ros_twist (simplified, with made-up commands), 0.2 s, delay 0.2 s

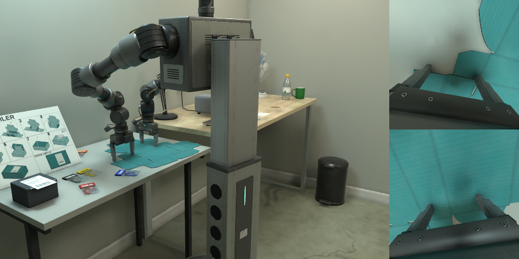R 569 -61 15, 0 0 -100, 99 15 0, 100. L 466 164 15, 1 -5 -100, 14 -99 5, 104. Base. Camera -986 1016 568, 71 -66 -25, -68 -74 0

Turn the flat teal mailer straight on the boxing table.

right_twist: {linear: {x: 0.000, y: 0.000, z: 0.000}, angular: {x: 0.00, y: 0.00, z: 0.04}}
right_gripper: {position: 0.100}
left_twist: {linear: {x: 0.000, y: -0.005, z: 0.008}, angular: {x: 0.00, y: 0.01, z: 0.03}}
left_gripper: {position: 0.104}
cmd_vel: {linear: {x: 0.000, y: 0.000}, angular: {z: 0.00}}
